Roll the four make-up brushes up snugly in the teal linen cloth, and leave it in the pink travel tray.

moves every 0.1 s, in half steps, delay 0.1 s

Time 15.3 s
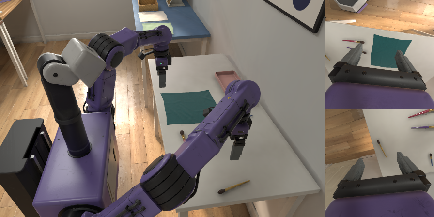C539 R564651389500600500491500600094e511602324 L505653494500600500491500600094e464580423

hold
R500494500 L500494500
R500480500e500482500 L500480500e500482500
R500462500e500464500 L500462500e500464500
R500450500e500450500 L500450500e500450500
R498450498e500448500 L498450498e500448500
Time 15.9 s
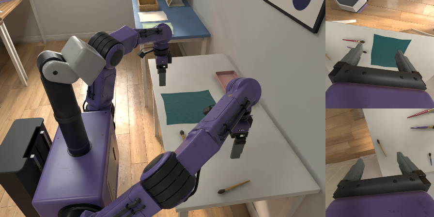C539 R564648389500600500491500600094e511600324 L506650494500600500491500600094e464577423

R500462500e502458498 L500462498e502456500
R500478500 L500478500
hold
hold
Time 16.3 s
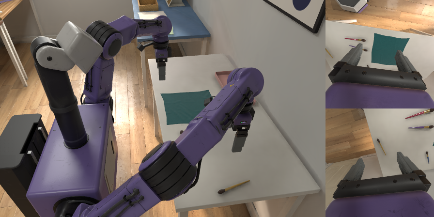C539 R563641389500600500491500600094e511592324 L505643494500600500491500600094e465570423

L500500500
hold
hold
R509528503502538500491 L516534475500528500492
R519556507502578500482 L535570450500554500484
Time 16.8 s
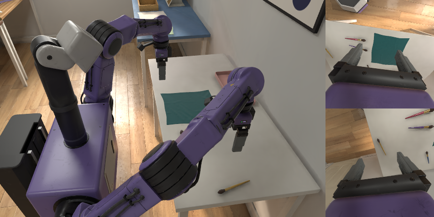C539 R564640389500600500491500600094e511592324 L505643494500600500491500600094e465570423

R528580508502608500500 L549600429500576500500e509504492
R532584507502616500491 L553606425500582500492e514504498
R530584507504616499500 L552606423500584500500
R528582510504616497491e516528514 L550606423500582500492
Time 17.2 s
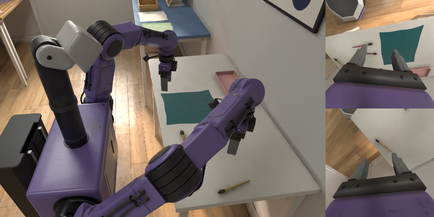C539 R567652390500600501542499591067e514596325 L512657485500600500527500596070e466570422

R528584510504616497500e515528516 L551606425500582498500
R528584510504618497497 L551606425500582498492
R530584509504618499500 L553606425500584498500
R530584509506618501497 L552606423500584498492
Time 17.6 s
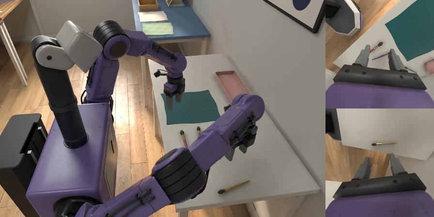C539 R572666392502600502590497543055e517602328 L521675472500600500569500572054e471571426

R530582509506616501500 L552606423500584498500e566530532
R530582509506616501497 L551600427498578498500e569536525
R530582509506616499500 L536570448498556498500e551530518
R530584509506618499497 Le526516510
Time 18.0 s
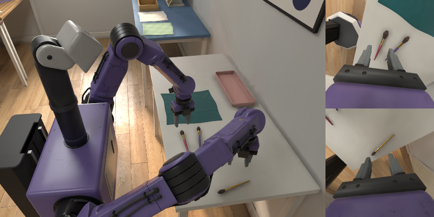C539 R577680394503600503597498475049e520609331 L530694459499600500595500530046e482576431

R528584508506618499500 L507510493
R526578508506610499500
R517554505506578499500
hold
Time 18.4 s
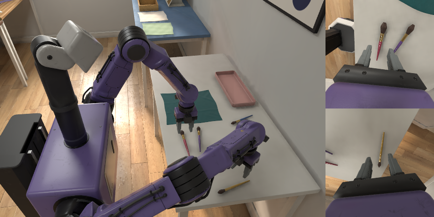C539 R582695395505600503558500419046e522619336 L532698455500600500598500518046e485578432

R504506501
hold
R500500500500500500500
R500500500
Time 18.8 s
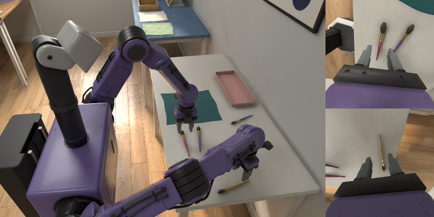C539 R584698396506600504543501410046e522621337 L532698456500600500598500518046e485578432

hold
R495514495500502500493 L503514493500500500493
R486538488500506500500e503498493 L505540483502502500500
R479560483500508502495e504502489 L508562474500502500489
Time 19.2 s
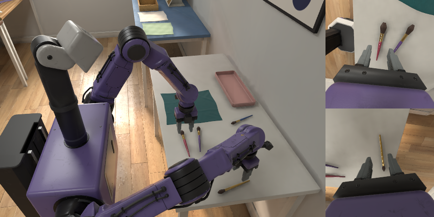C539 R583699396506600504543501410039e522621337 L533699455500600499598500518045e485578432

R477570481498510502500 L509572470500502500500
R481568485498508502496 L508568476500502500496
R486562490 L504560485
R493546495500502500497 L501546494
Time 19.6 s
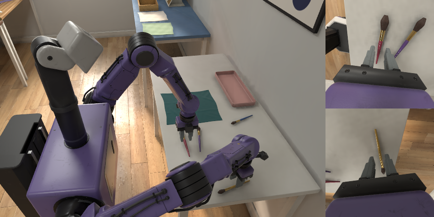C539 R580710393505600503538501408030e523622335 L534710451500600500599500517030e493584433

R498532498 L500532498
R500516500 L500518498
hold
L498502498500500500503
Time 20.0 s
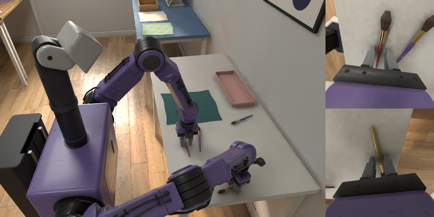C539 R579716392505600503537501407027e524626335 L534717450500600500599500517030e497588434

L498500500
R500500500500500500495 L500500500500500500490
hold
hold
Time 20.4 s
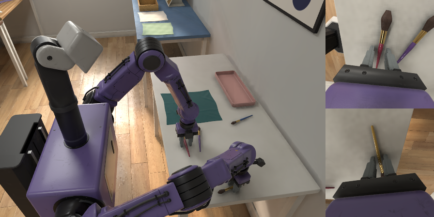C539 R579716392505600503537501407022e524626335 L534717450500600500599500517022e497588434

hold
R500500500500500500478 L498498500500500500478
hold
hold
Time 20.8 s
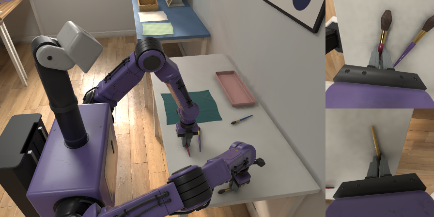C539 R579717392505600503537501407009e524626335 L534717450500600500599500517011e497588434

L500500500
R500482500 L500484500
R500454500 L500454500
R500426498 L500426500
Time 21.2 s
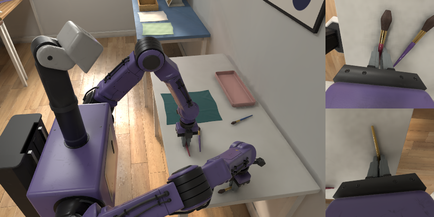C539 R579715392505600503537501407009e524626335 L534716450500600500599500517012e497588434

R498412498 L498410498
R498424498 L498422498
R498454500 L500452500
hold
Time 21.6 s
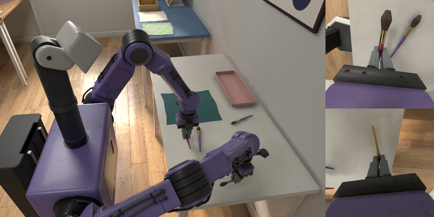C539 R579702392505600503537501407009e523618333 L534702450501600500599499516012e488580431

L502498502
R502500500
hold
hold
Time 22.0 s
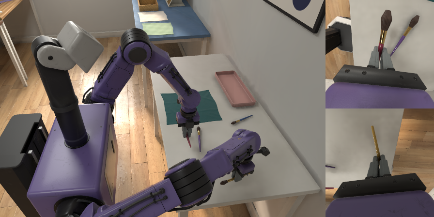C539 R579701392505600503537501407009e522617333 L534701450500600500599500517012e487579431

hold
B500500502
B500500506
B500500514
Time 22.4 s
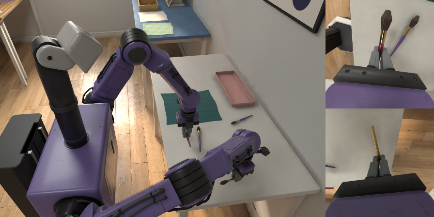C539 R579701393505600503537501407009e522617333 L534701450500600500599500517012e487579431

B499500522
R498500502 L498500502 B499500529
B499500535
R498500502 B498500542
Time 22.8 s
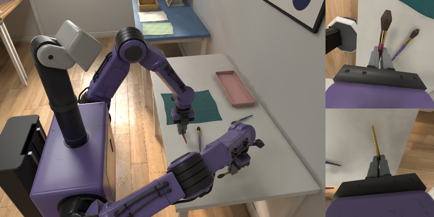C539 R577701402504600503544501410009e524617338 L528701457500600500597500523012e483579434

B498500549
R498498502 B498500555
B498500560
L498500500500498500500 B498500565
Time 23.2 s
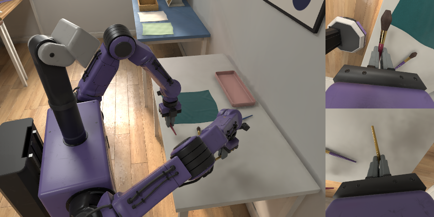C539 R570701423504600504556501417009e527617351 L513701470500600500593500538012e473579440

B498500570
B497500574
R498500500 L498498500 B497500578
B497500581
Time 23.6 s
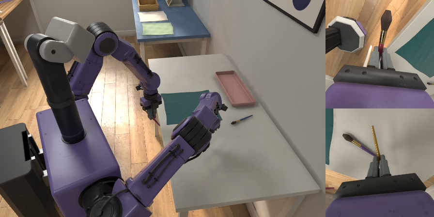C539 R554701450503600505572501431009e527617370 L489701484500600500582500557012e457579446

B497500583
L498500500 B497500585
B497500586
B497500587
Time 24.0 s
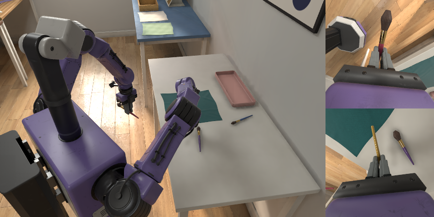C539 R529701477502600505587501451009e523617392 L458701493500600500566500575012e436579448

B497500587
B497500586
B497500585
R500498500 B497500583
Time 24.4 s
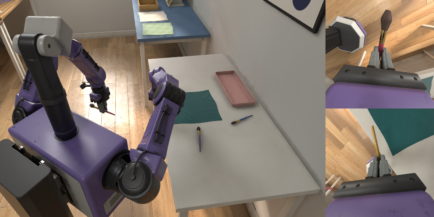C539 R498701497500600505597501474009e513617413 L424701495500600500545500589012e415579446

B497500580
B497500577
B497500573
B498500569
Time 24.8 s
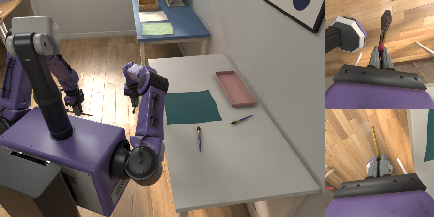C539 R465701508499600505600501497009e499617430 L394701489500600500523500597012e396579439

L502500500 B498500564
R502500500 B498500558
B498500552
L502498500 B498500546
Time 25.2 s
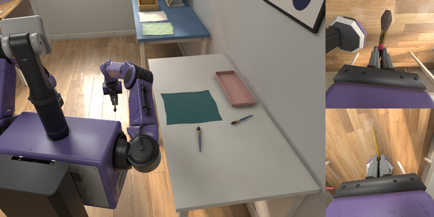C539 R439701511498600505599501516009e485617442 L372701480500600500505500600012e382579430

B498500540
R502500500 B499500533
R504500499 B499500526
L502500502 B499500519
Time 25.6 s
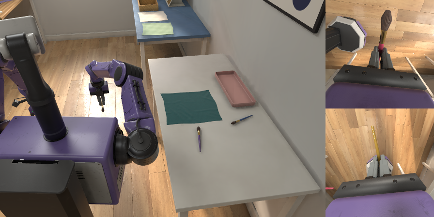C539 R422701510498600505596501527009e475617447 L360701472500600500494500600012e375579423

B499500511
R502498500 L502500502500502500500 B501500504
L502500500 B505500500
B513500500
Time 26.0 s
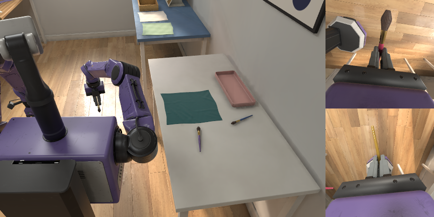C539 R418701510497600505596501529009e473617449 L357701470500600500491500600012e373579421

B522500499
B531500499
R501504504 B538500498
B546500498
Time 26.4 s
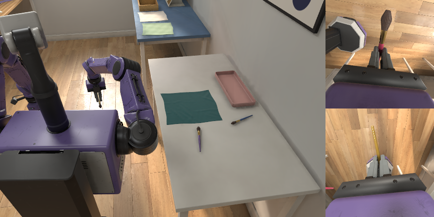C539 R418701520497600505596501530009e472617457 L357701480500600500492500600012e372579429

L500500502 B553500498
B559500499
B563500499
B567500499
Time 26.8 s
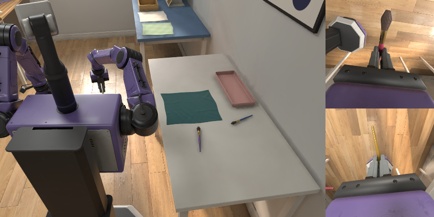C539 R418701543497600505596501529009e473617479 L357701503500600500492500600012e372579451

B570500499
B572500500
B573500500
B572500500
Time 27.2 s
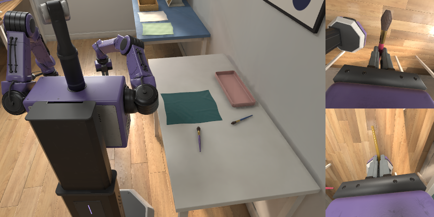C539 R418701573497600505596501529009e472617508 L357701533500600500492500600012e372579480

B570500499
B568500499
B564500499
B559500500
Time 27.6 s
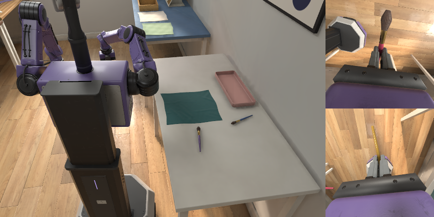C539 R418701603497600505596501529009e472617538 L357701563500600500492500600012e372579510

B553500500
B547500500
B539500500
B531500500
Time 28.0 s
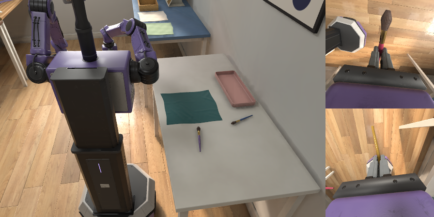C539 R418701625497600505596501529009e472617560 L357701585500600500492500600012e372579533

B522500500
B514500500
B506500500
B502500496
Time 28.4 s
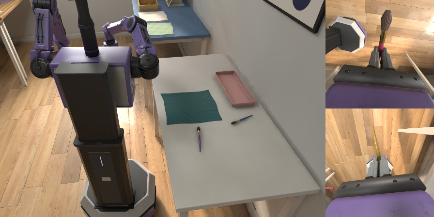C539 R419701633497600505596501529009e472617571 L357701594500600500492500600012e372579544

B501500490
B502500482
B504500474
R504502501 L503500504 B505500466
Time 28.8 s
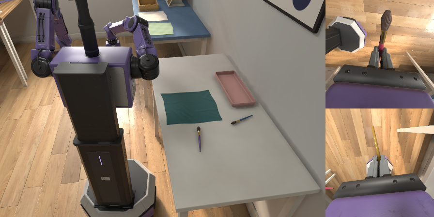C539 R424701634498600505597501525009e475617570 L361701596500600500496500600012e373579546

R504500501 B506500459
B507499453
B509499447
L502500500 B510499441
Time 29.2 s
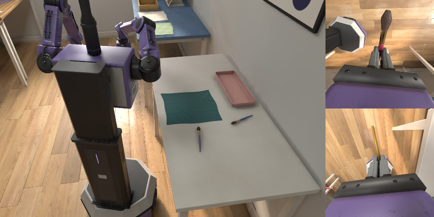C539 R443701636498600505599501513009e484617567 L375701607500600500509500600012e381579555

B511499436
R502500500 B511499431
B512499427
L502498498 B512499423
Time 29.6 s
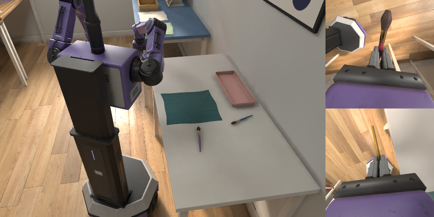C539 R472701635499600505600501493009e499617560 L400701620500600500528500596012e395579567

B513499420
R502500500 L502500500 B513499417
B513499415
R502500498 B514499414
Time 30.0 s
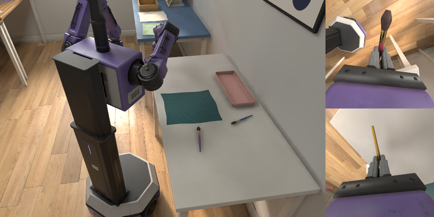C539 R507701626501600505595501470009e515617547 L433701628500600500550500587012e415579578

B514499414
B514499414
B513498414
L500498498 B513498416
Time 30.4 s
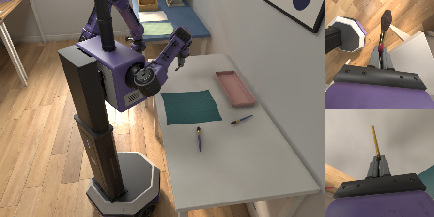C539 R540701608502600505585501447009e528617529 L470701628500600500570500571012e439579584

B513499419
B513499423
B512499425
B511499429
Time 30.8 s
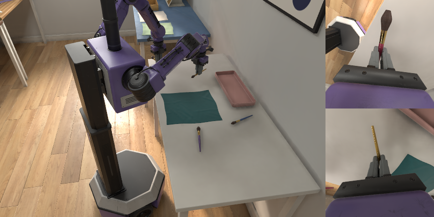C539 R566701583503600505570501428009e536617510 L503701620500600500585500553012e463579584

B511499433
B510499438
B509499444
R498500502 L498500502 B508499451
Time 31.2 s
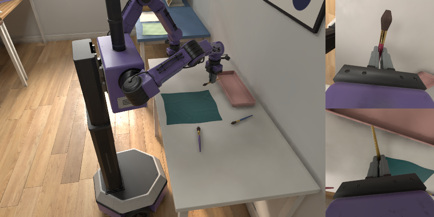C539 R583701559504600504555501416009e539617492 L528701608500600500593500536012e483579580

B507499457
B506499464
B504499470
B503499478
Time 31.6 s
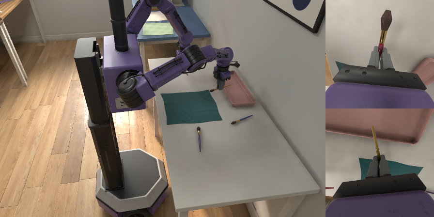C539 R591701543504600503544501410009e539617481 L542701598500600500597500524012e495579576

R498498502 B502499485
L496498503 B501499493
hold
hold
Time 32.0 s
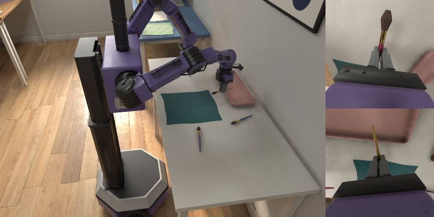C539 R593701538504600503541501409009e538617477 L545701595500600500598500520012e499579573

hold
R500500500
hold
hold
